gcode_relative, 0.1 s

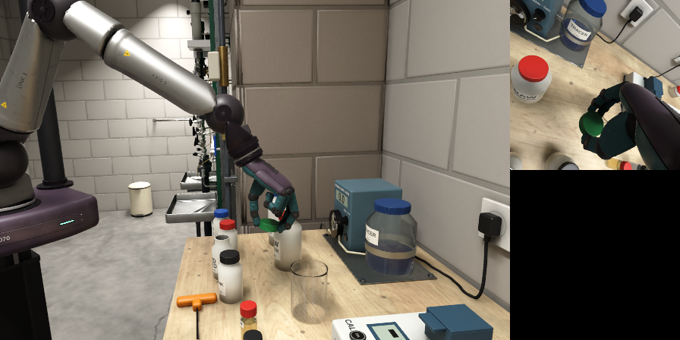R 547 325 160, -12 -9 -99, 83 53 -15, 33, tips 16 23 124, 24 71 126, 6 71 125, -10 43 56, -22 42 51. Camera 956 -213 406, -62 76 -20, 77 63 -2

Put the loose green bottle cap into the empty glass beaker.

G91 G1 X18.8 Y-1.7 Z-4.1 A1.4 B-2.3 C-2.1 S18.1
